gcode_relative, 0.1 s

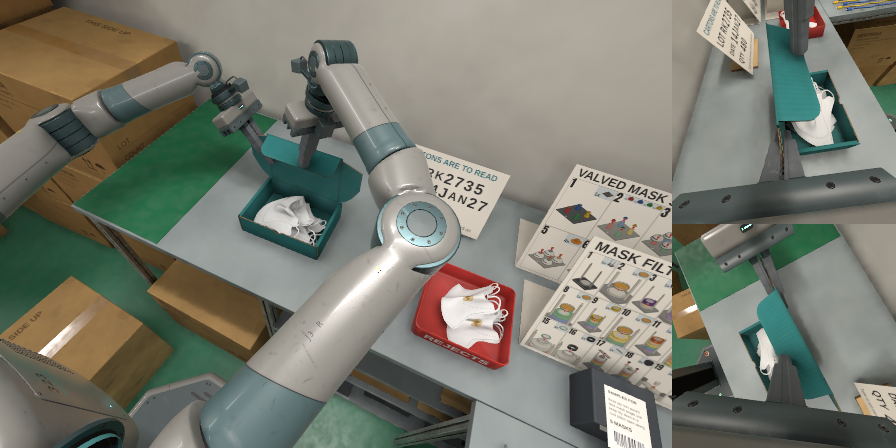R 702 -50 227, 0 24 -97, 85 -50 -13, 0. L 738 78 146, 5 -59 -80, -100 -8 0, 2. Base. Camera 213 -359 750, 55 23 -80, 47 -88 7

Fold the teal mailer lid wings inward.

T1 G91 G1 X5.6 Y-14.2 Z3.9 A-0.1 B-1.0 C3.5 S0.0
T2 G91 G1 X0.0 Y0.0 Z0.0 A0.0 B0.0 C0.0 S22.5
